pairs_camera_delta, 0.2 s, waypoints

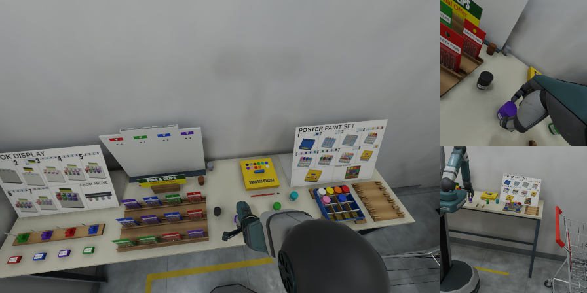R 75 296 762, -10 62 78, 4 -78 62, 25, tips 15 19 125, 15 74 126, 6 44 74. Base. Head 83 52. Camera 825, 0 -62 -78

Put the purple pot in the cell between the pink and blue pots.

position x=+0 y=+0 z=+0 grip=-2 thumb thumb_x=+0 thumb_y=+3 thumb_z=+0 index index_x=+0 index_y=-3 index_z=+0 middle middle_x=+0 middle_y=+0 middle_z=+0 | base forward=+0 left=+0 turn_left=+0.0
